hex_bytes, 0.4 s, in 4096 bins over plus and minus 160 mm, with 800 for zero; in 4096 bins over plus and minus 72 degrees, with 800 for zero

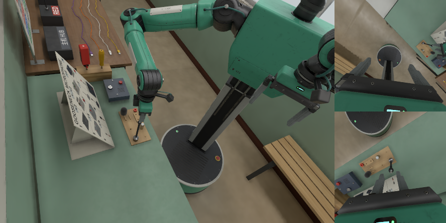R 51 650 493, 0 100 1, 13 1 -99, 35. L 396 331 340, 0 100 0, -85 0 52, 110. Base. Camera 866, 19 76 63, 97 -25 0

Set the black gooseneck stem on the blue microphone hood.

80780D8067F97FD7F0AEA7FA8047FE800800800000800800800
